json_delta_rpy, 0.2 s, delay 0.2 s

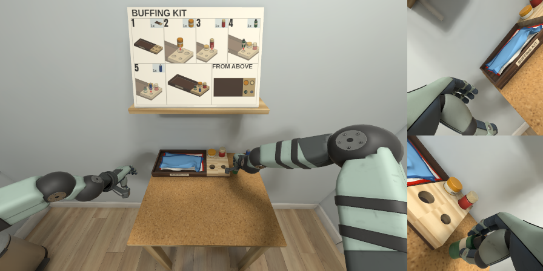R 592 -165 75, 14 0 -99, 99 0 14, 22, tips 13 20 104, 18 54 105, 3 56 106, -11 49 102. L 476 310 123, 18 -1 -98, -98 1 -18, 60, tips 13 -3 105, 18 -75 106, 3 -75 106, -11 -75 102. Base. Head 0 38. Camera 141 1 634, 79 0 -62, 0 -100 0

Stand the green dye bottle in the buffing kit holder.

{"right": {"position": {"x": 8.9, "y": 37.9, "z": 4.7}, "grip": 0.10}, "left": {"position": {"x": -0.1, "y": 0.3, "z": -0.1}}}
